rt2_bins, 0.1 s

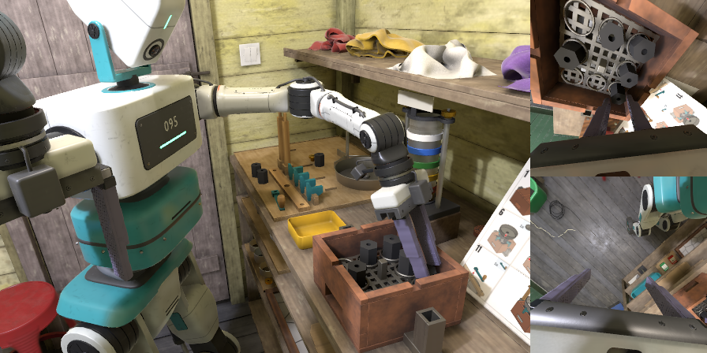R 240 -400 1137, 0 0 -100, 34 94 0, 128. L 635 2 954, 36 -18 -92, 45 89 0, 39. Base. Camera 557 -631 1403, -30 87 -40, 95 30 -7

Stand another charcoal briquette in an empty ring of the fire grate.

0 128 128 128 128 128 128 0 125 131 137 128 128 131 150 128 128 128
